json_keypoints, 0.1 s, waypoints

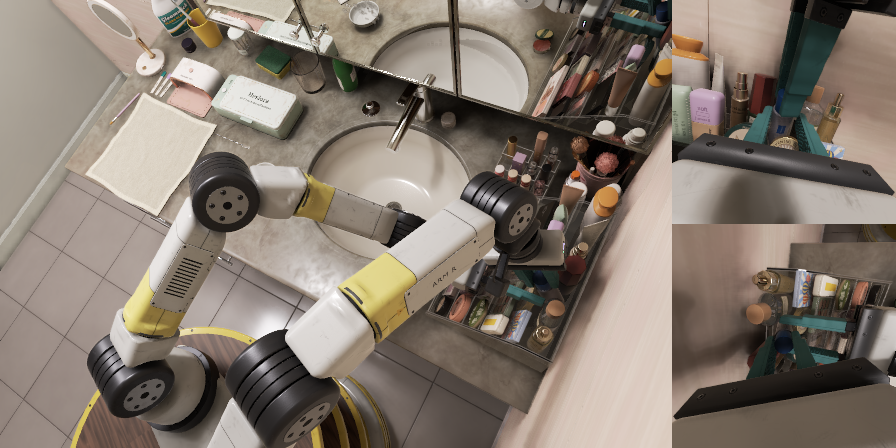R 766 -139 1054, 17 -27 -95, -68 67 -31, 27. L 766 -145 1019, 48 -87 -4, -88 -48 0, 39. Camera 531 -258 1937, 2 44 -90, 80 -54 -25
{"right": {"points": [745.4, -106.3, 1167.3, 781.4, -154.6, 1060.9, 749.8, -123.5, 1046.3]}, "left": {"points": [707.6, -40.0, 1024.1, 739.7, -159.2, 1018.9, 791.4, -130.7, 1019.0]}}

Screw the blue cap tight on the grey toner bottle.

{"right": {"points": [745.5, -107.2, 1167.3, 772.6, -146.2, 1056.7, 758.8, -132.5, 1050.4]}, "left": {"points": [706.6, -40.6, 1022.9, 739.0, -160.1, 1018.8, 792.8, -129.5, 1018.7]}}
